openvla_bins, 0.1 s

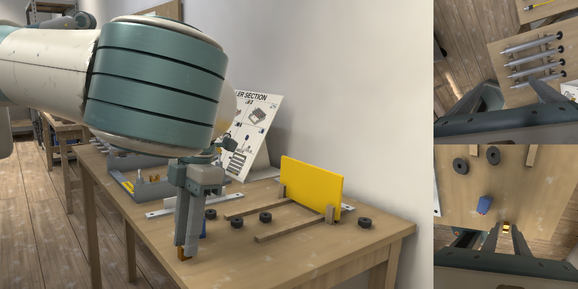R -60 192 659, -12 98 16, 54 20 -82, 33. L -497 -210 1348, 0 97 24, 91 -10 40, 128. Base. Camera 375, 1 -97 -24

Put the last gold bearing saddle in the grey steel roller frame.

128 129 128 128 128 128 12 128 128 128 128 128 128 255 128 128 128
